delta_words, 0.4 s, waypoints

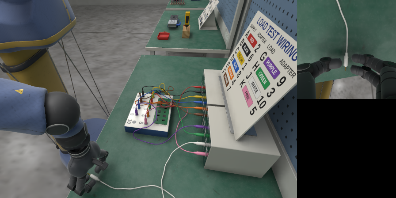R -228 590 272, -5 100 3, -46 0 -89, 20, tips 0 -22 159, 15 21 160, -15 20 160. Base. Camera 1416, -3 65 76, 100 5 0

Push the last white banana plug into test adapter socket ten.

R down 22 tipright 1 open 1t500500500i500500499m500499501 B500500500
